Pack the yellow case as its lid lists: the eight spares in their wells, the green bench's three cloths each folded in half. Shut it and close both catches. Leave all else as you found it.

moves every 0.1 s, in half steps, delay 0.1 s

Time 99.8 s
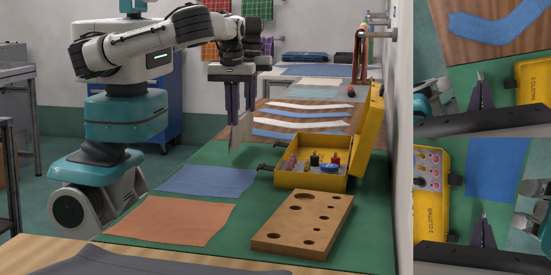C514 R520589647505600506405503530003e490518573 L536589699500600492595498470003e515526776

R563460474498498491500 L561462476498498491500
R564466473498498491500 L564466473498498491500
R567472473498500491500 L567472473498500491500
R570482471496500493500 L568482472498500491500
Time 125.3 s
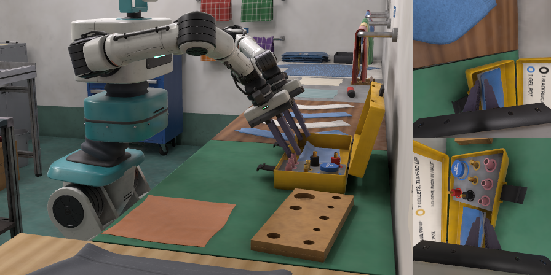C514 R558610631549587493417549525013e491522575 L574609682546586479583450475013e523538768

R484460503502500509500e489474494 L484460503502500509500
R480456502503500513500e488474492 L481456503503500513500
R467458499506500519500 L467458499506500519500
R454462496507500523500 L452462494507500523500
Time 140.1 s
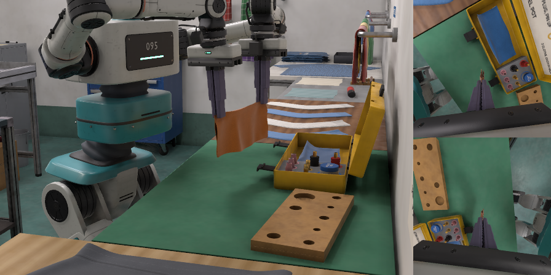C514 R509575598508600504415504553002e443507552 L537575643501600492584495447002e548524721

B500500569
B500500566
B500500559
B500500549
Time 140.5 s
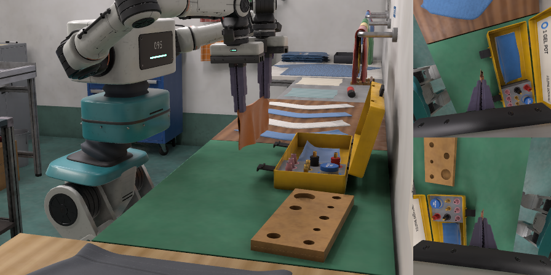C514 R522575615507600505407504535002e466507557 L541575665502600492593495464002e535524744

B500500535
L500500497 B500500520
R499500498
R497500497 L500500497
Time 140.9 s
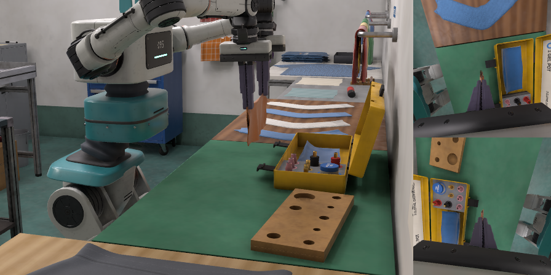C514 R525575622506600505404505528002e474507560 L541575673502600493596496471002e530524751

hold
hold
hold
hold
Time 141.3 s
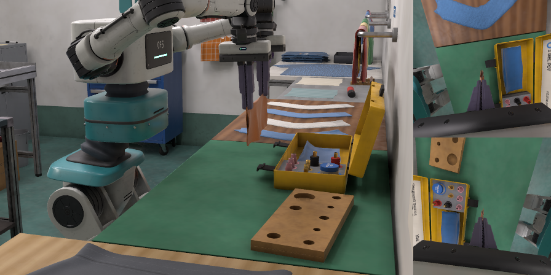C514 R525575621506600505404505529002e474507559 L541575673503600493596496471002e530524750

hold
hold
hold
hold
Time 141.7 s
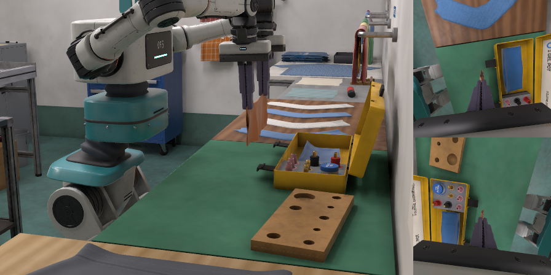C514 R525575621506600505404505529002e474507559 L541575673503600493596496471002e530524750

R520500504500500497500 L520500504500500497500
R541500507499500496500 L539502508499500496500
R562502512496500493500 L560504514496500493500
R574502515496500490500 L575502516496500490500
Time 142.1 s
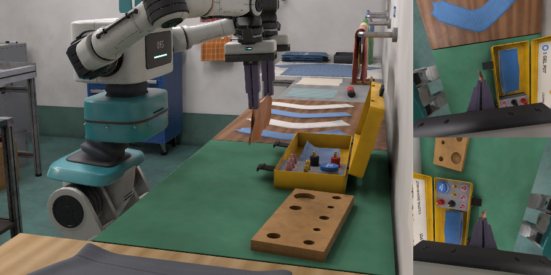C514 R533575623509599504405508529002e478507563 L548575674506599492595492471002e530525752

R581502517498500489500 L580502518496498490500
R583500515497498487500 L581502517496498490500
R583500515497498487500 L581500517497500487500
R583502515497500487500 L581502517497500487500
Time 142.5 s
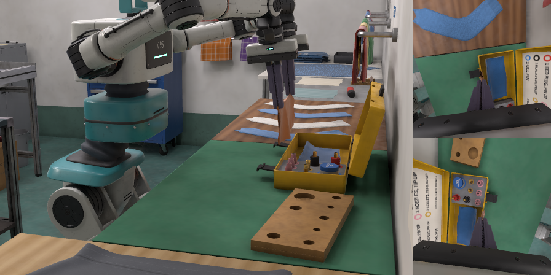C514 R551576626517599502405515528002e485509573 L566575678513599489595485472002e530527753

R581504511498500489500 L580506512495500488500
R579508508496500490500 L576510508496500490500
R568516502498500491500 L565514501498500491500
R556520494499500493500 L554520495499498493500
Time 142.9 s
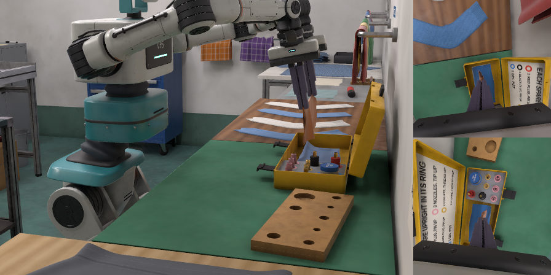C514 R567578628522597500406522528002e492513583 L582578680519597487593478472002e531529751

R549524489499500493500 L547524490
R545526487 L545526487500500497500
R542526487 L542526487499500496500
R538524488499500496500 L538524488
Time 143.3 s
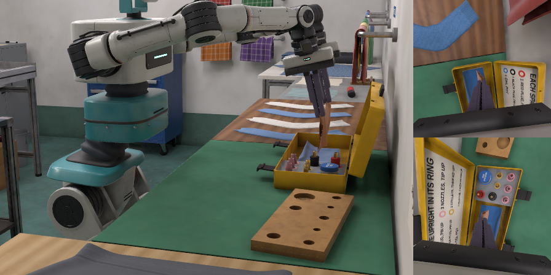C514 R577583626525597500407524527002e495519588 L592583677521597486593476473002e533531745

R529518491 L529518491
R520512493 L519512494500500497500
R511506498 L510506496
L503502500
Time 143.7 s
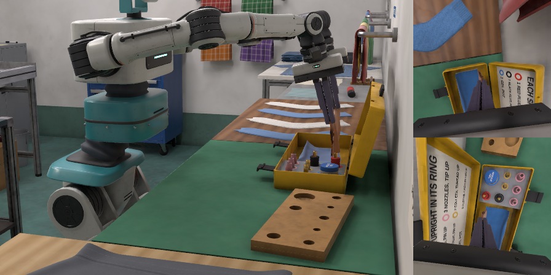C514 R582586624527596500407526527002e497522590 L597586676523596486593474473002e534533742

hold
hold
hold
hold
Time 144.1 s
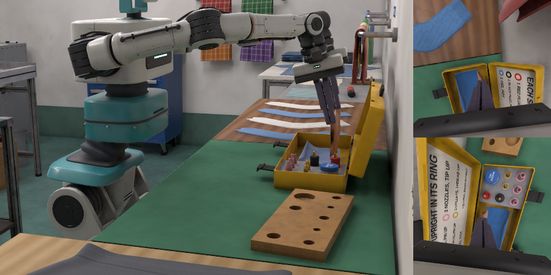C514 R582586624527596499407526527002e497522590 L597586676523596486593474473002e534533742

hold
hold
hold
hold
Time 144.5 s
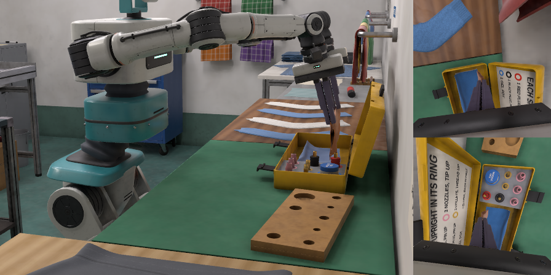C514 R582586624527596499407526527002e497521590 L597586676523596486593474473002e534533742

hold
hold
hold
hold
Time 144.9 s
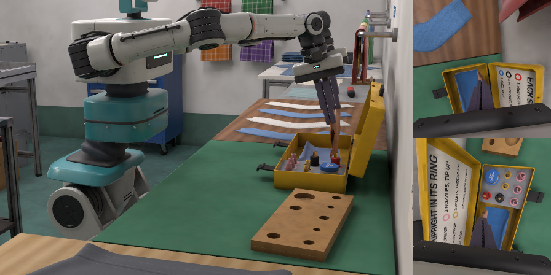C514 R582586624527596499407526527002e497521590 L597586676523596486593474473002e534533742

R502506499 L503506500
R503512497 L504512499
R506520498 L504520499
R506522498 L504522499
R499522498499500498500 L498522501499500498500
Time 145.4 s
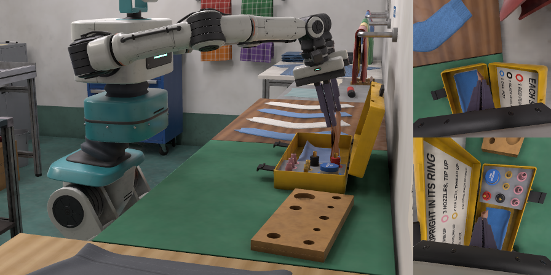C514 R583589624527596500407526527002e498524591 L598589676523596486593474473002e534534742

R490520501498500494500e495492483 L491520502497500497500
R484516503498500494500 L486516505498500494500e493500528
R481512506498500494500 L481514506499500493500e489500533
R480514504499500493500 L480514504498500494500
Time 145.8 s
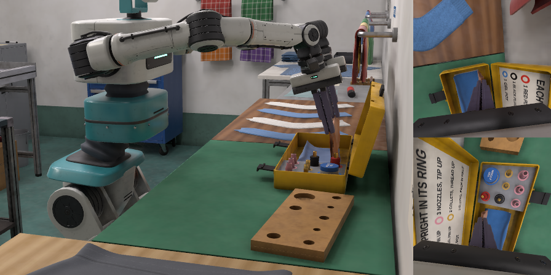C514 R580594625530595498408529527002e496522586 L596593676526595485592471473002e533535747

R480516504499500493500 L478518506498500494500
R480518504498500494500 L480516507496500493500
R480518507498500494500 L481518506496500493500
R480518507499500493500 L481520506499500493500
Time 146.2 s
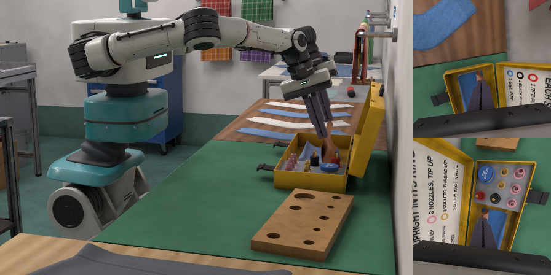C514 R576597626535594497410535526002e494520582 L591597678531593483590465474002e530538754

R481518506499500493500 L481520506499500493500
R481518503498500494500 L480518504498500494500
R480520504498500494500 L480518507498500494500
R481520506498500494500 L480520507499500493500
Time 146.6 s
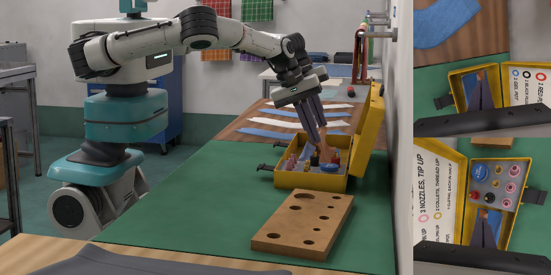C514 R572601627540592495412540526002e493520579 L587601679536591481588460474002e528540759

R481520506498500494500 L481520506499500493500
R481518506499500493500 L483518505498500494500
R483516505498500494500 L483516505499500496500
R483514505499500496500 L484514506499500496500
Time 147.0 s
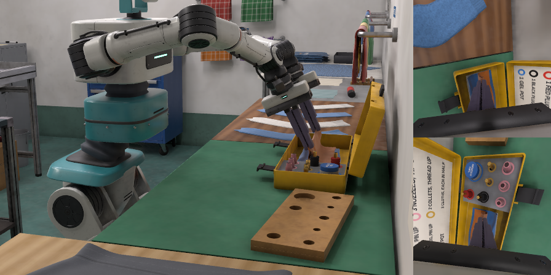C514 R568605628545589494414545525002e492519578 L583605680540589480586456475002e526542763

R484514506499500496500 L486514505499500496500
R484514503499500496500 L484516506499500496500
R484516503 L484516506499500496500
R484514503499500496500 L484514503
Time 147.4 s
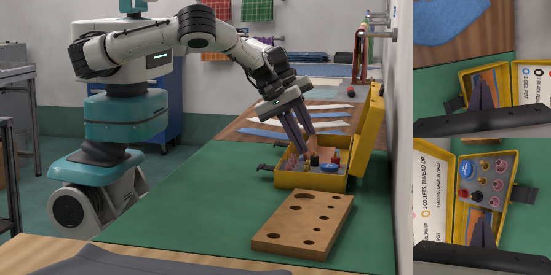C514 R564608629547588493416548525002e492520578 L579609681543588480584452475002e524544766

R486512505 L487512503499500496500
R490510504497500497500 L490510504
R493508501499500498500 L493506504
hold
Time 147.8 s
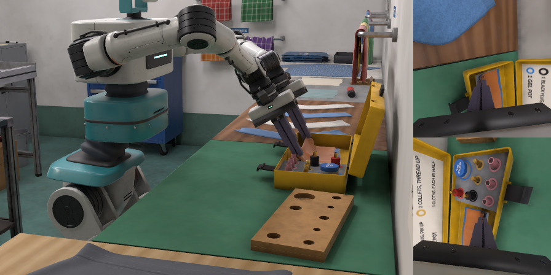C514 R561611630550586492417550524002e492520578 L576611682545587479583450476002e523545767

hold
L500500500
R500500500
R500500500500500500515 L500500500500500500515
R500500500500500500511 L500500500500500500511
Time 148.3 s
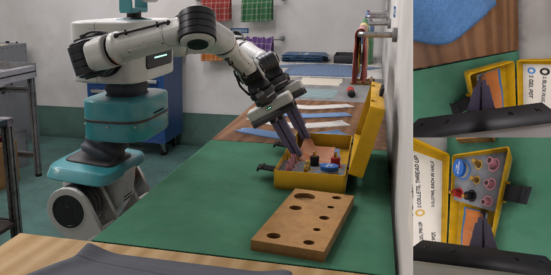C514 R561611630550587493417550524002e492520578 L576611682545587479583451475002e523545767

hold
hold
hold
hold
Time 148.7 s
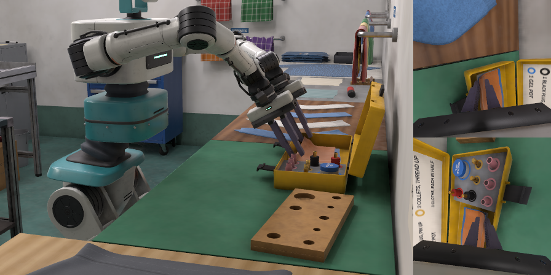C514 R561611630550587493417550524013e492520578 L576611682545587479583450476017e523545767

hold
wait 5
R496498501 L498496501
R494494502 L496492501
R493488504 L494488502500500497500
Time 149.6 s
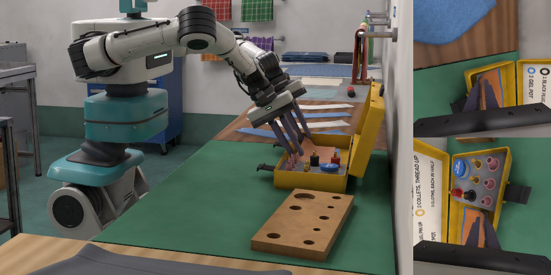C514 R561611630550587493417550524013e492520577 L576611682545587479583450476013e523544768

R490486504 L491486502
R490482504 L490484504
R488480505 L487482503
R487476503 L487476503500500503500
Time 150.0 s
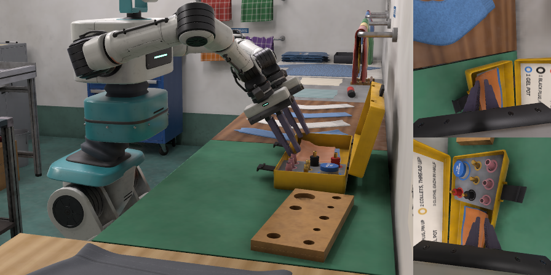C514 R559608631550586493417550524013e491517577 L574608683546586479583449475013e522543769

R489472502500500503500e492476499 L490470504501500504500
R491460502502500509500 L491460502504500507500
R493452504503500513500 L491452502505500512500
R494450502503500513500 L493450501503500513500
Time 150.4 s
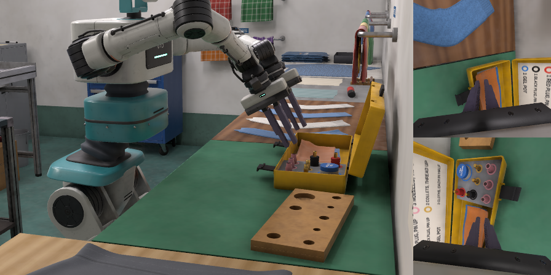C514 R556600632546588494415546525013e489512576 L572600683543588480585453475013e522539769

R494454502503500513500e495492497 L494454502503500513500e506472489
R496464501504500510500e493486498 L494466502504500510500
R496476501502500506500e494486502 L496476501502500506500
R498488501 L499488498501500504500
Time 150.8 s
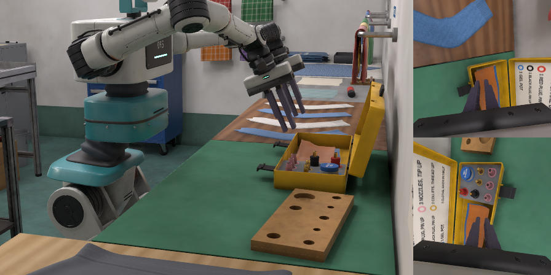C514 R555591632539592496411538526013e487509576 L570591684535592482588461474013e523535767

R500496500 L500496500
hold
hold
R493502495497494505495 L503496500506506500540
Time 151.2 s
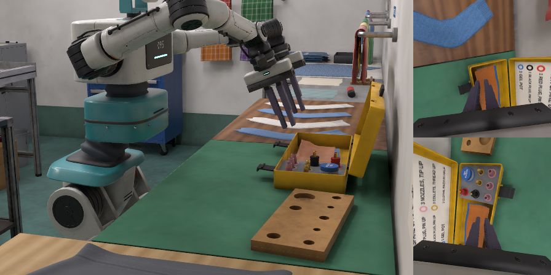C514 R555590632538592496411538526013e487509576 L570590684534592483589463474013e524535766

R484502490494486511500 L507490499513512502540
R476504484492480515495 L511482498518518505540
R470504481489476518500 L514478498522522507540
R466504479486472520500 L514476498525524507540
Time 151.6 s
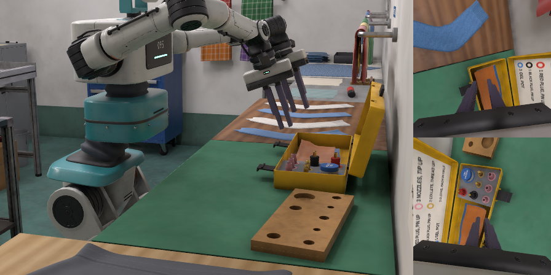C514 R551591630531595496406531514008e486510574 L572587684530595489586468461052e527531760

R464504481486472520497 L514476498525524507540
R466506479486472520500 L514474498525524507520
R467506481486472520500 L513474497525524507500
R467506481487472519500 L513476494525524507500
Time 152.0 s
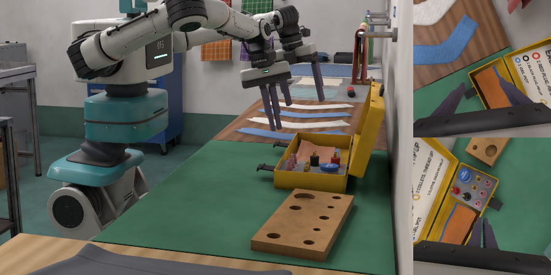C514 R543592625518598490402517490000e486510574 L575581683523597502579483441100e531526749

R467506481487472519500 L513476491525524504500
R471508483489472515500 L515474487523524501500
R476508484489472509500 L517472480519526497500
R480508486492470499500 L522470467512528489500
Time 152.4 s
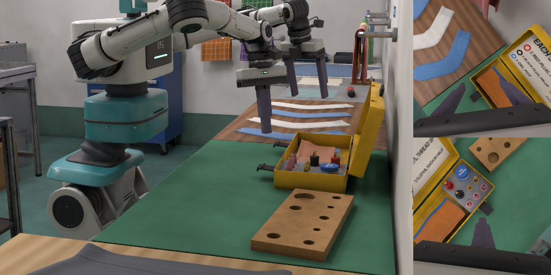C514 R537593621509598485405503468000e486511573 L578576681521596515566497425100e533522737

R484506488493470492500 L523468456507530483500
R485508489495470488500 L522466449505532482500
R486508491495468488500 L521468445505532482500
R486510491495468488500e479492476 L521470442505532482500
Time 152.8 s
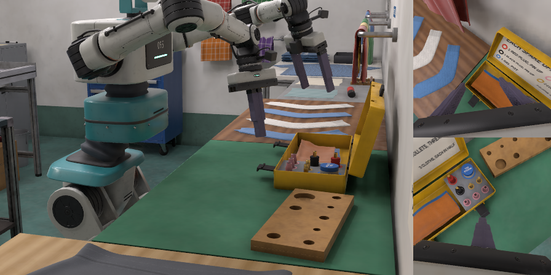C514 R533595619518597483416506446000e483510568 L583569671536592515546496411100e533518730

R488510492495468488500e479492476 L521468442505532482500
R488510492495468488500e480498475 L519468443504532483500
R489512494495468488500e481504472 L519470443504532483500
R488512495496468490500e479504473 L519470443504532480500
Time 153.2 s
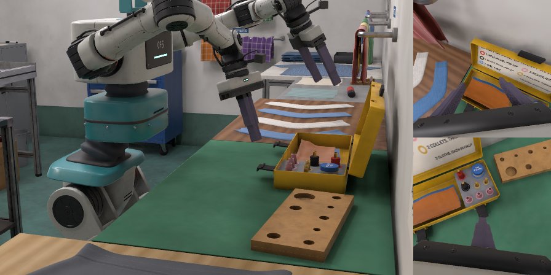C514 R530597617531594485432511427000e478509562 L587562658550586508523495403100e532515724

R488512495496470490500 L519468440504532480500
R489512496495470488500 L521468442504530483500
R490514498495468488500 L524472442504530483500
R489522496498468489500 L529480440504532483500
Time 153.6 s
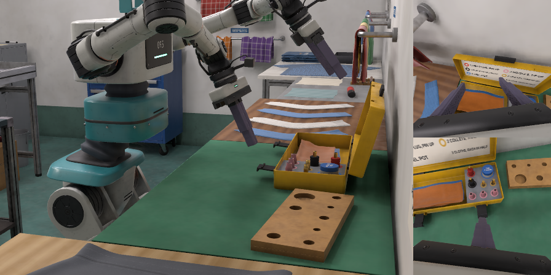C514 R528600616542590491453513413000e474511557 L592555645562579497499497400100e531513718

R487532498499470490500 L538488437502530485500
R487546501502474490500 L548504436501524489500
R490554504502478490500 L556514443498520491500
R493548504502482493500 L548516455498514494500
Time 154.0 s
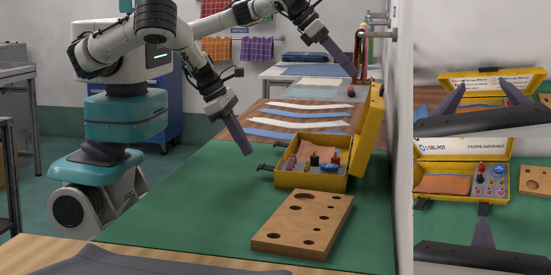C514 R525608616550586501474516405000e470519550 L601554632567573486478501402100e532516711

R495534504502488496500 L535512470498510494500
R498516501 L517506485
hold
R500500500500500500500 L500500500
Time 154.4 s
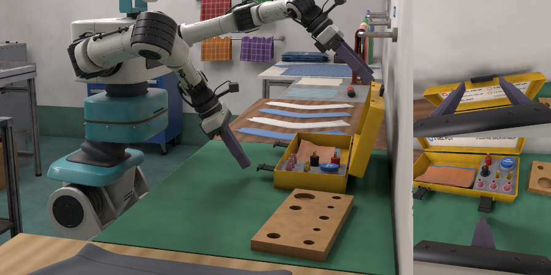C514 R524614616553585505482517403000e470523549 L607556626568570481472500404100e532518708

hold
L502500499
L507504499
L513510497
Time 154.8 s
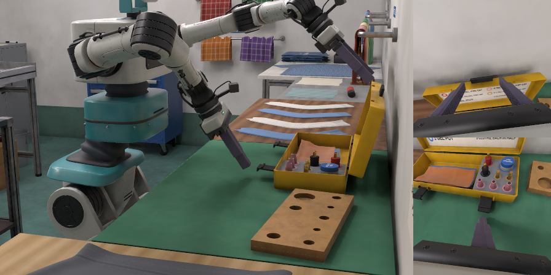C514 R524614616553585505482517403000e470523549 L608556626568570480472500404100e532519707

L520518496
L524522494501502502500
L524522494
L522518494
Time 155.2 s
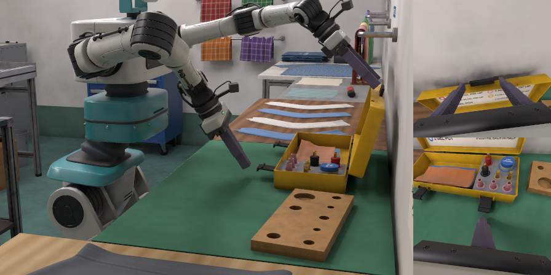C514 R524614616553585505482517403000e470523549 L613561625568571480472500404100e531522704

L517516495
L516514497
L511510498
L506506498
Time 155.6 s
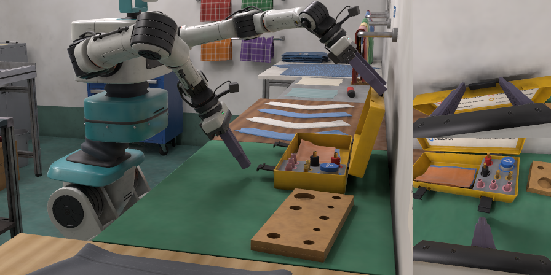C514 R524614616553585505482517403000e470523549 L616564624568571480471500404100e531524701

hold
hold
hold
L501500502498500501496
hold
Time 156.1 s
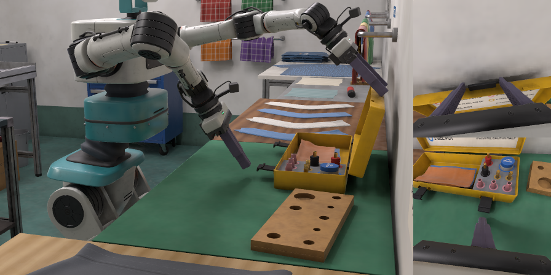C514 R524614616553585505482517403000e470523549 L616564624568571480471500404100e531524701

L500500500500500500500
hold
L500500500500500500496
hold
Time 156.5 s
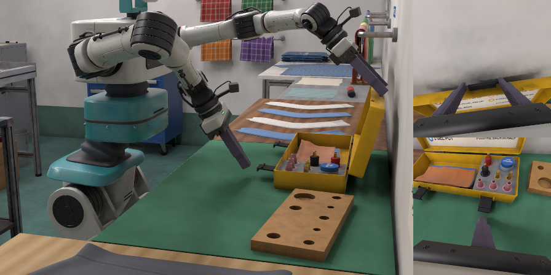C514 R524614616553585505482517403000e470523549 L616564624568571480471500404092e531524701

L500500500500500500496
hold
L500500500500500500496
hold
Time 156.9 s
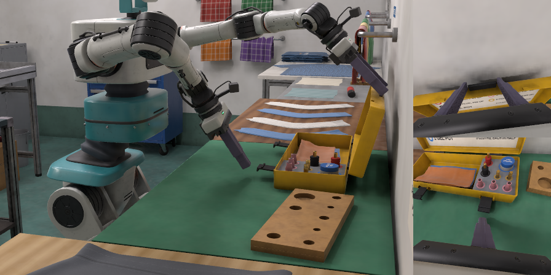C514 R524614616553585505482517403000e470523549 L616564624568571480471500404084e531524701

L500500500500500500496
hold
L500500500500500500496
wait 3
L491498502
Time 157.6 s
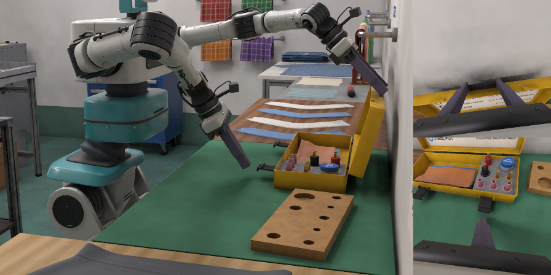C514 R524614616553585505482517403000e470523549 L616564624568571480471500404080e531524701

L481494506
L468490509500498500500
L460488512
L458490513501500502500
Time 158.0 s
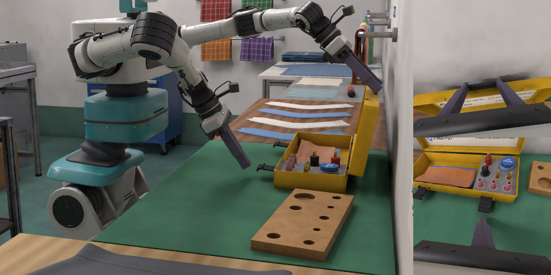C514 R524614616553585505482517403000e470523549 L610562626569570480472500404080e532522707

L458492513
L458494513
L458496513
L455498513
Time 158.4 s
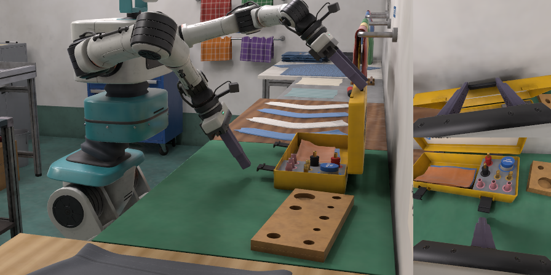C514 R524614616553585505482517403000e470523549 L601561628568570480472500404080e533519714

L458500513
L458502513
L458504513
L458506513
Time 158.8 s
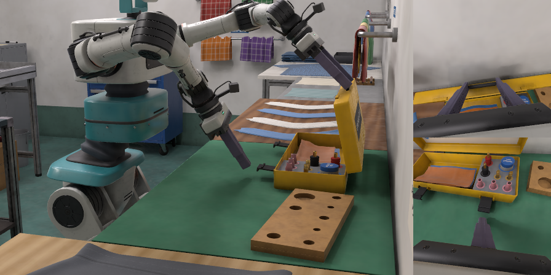C514 R524614616553585505482518403000e470523549 L592561631569570480472500404080e533518719

L458508513
L458510513
L460512512
L460512512
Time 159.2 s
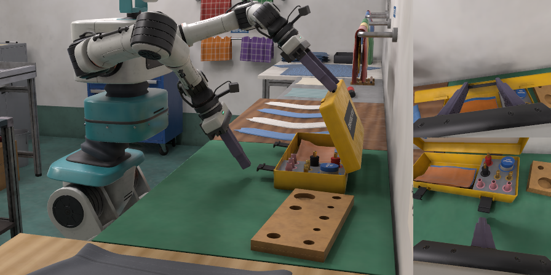C514 R524614616553585505482517403000e470523549 L583563634568570480472500404080e533517722

L460514512
L461516510
L461518510
L461520510
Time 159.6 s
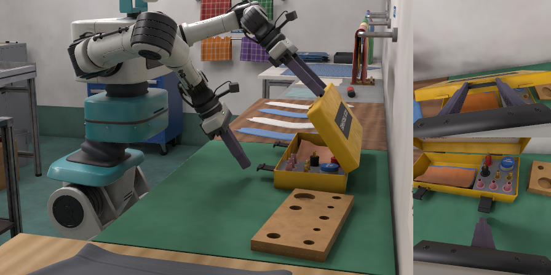C514 R524614616553585505482517403000e470523549 L575567636568570480472500404080e533518725

L462522512
L464524510
L465526509
L465528509
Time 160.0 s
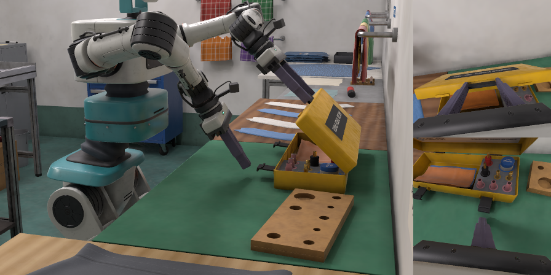C514 R524614616553585505482517403000e470523549 L568573638568570480472500404080e534519726

L468530509
L468530509
L470532508
L471534507
